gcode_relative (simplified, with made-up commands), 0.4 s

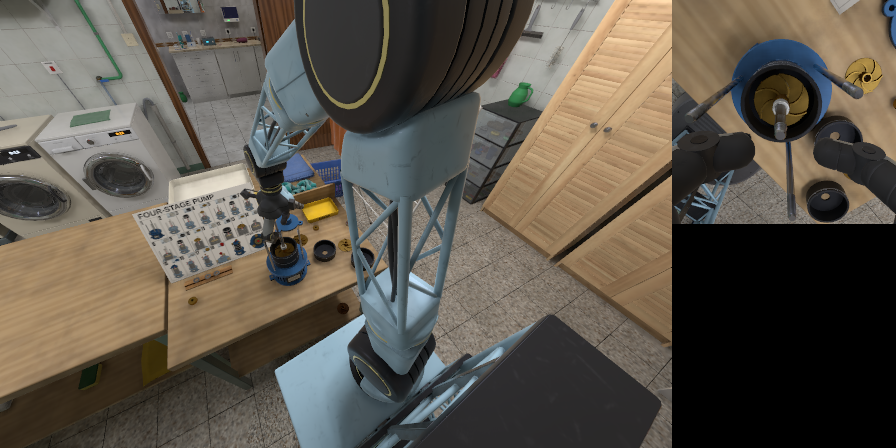R 539 67 1059, 5 4 -100, 69 -72 0, 42, tips 0 -33 158, 30 125 157, 0 32 161, -30 122 159. Base. Camera 8 162 1632, 58 -35 -73, -51 -86 0

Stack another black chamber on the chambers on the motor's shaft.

G91 G1 X-23.3 Y-57.8 Z18.9 A0.0 B0.0 C0.0 S74.3
M100 (thumb) 0.0 -13.2 15.1
M100 (middle) 0.0 14.2 14.9
